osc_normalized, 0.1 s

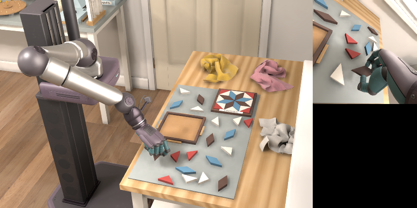R 430 -210 40, 0 0 -100, 96 -27 0, 15, tips 17 26 106, 17 67 108, 6 44 67, -10 41 59, -22 41 53. Base. Camera 891 -1338 1123, -30 76 -57, 94 32 -7

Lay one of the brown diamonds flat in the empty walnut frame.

[-0.004, 0.096, 0.010, -0.001, -0.001, 0.116, 0.77, 0.000, 0.000, 0.000, 0.000, 0.000, 0.000, 0.000, 0.000, 0.000, 0.000, 0.000, 0.000, 0.000, 0.000, 0.000, 0.000, 0.000, 0.000]
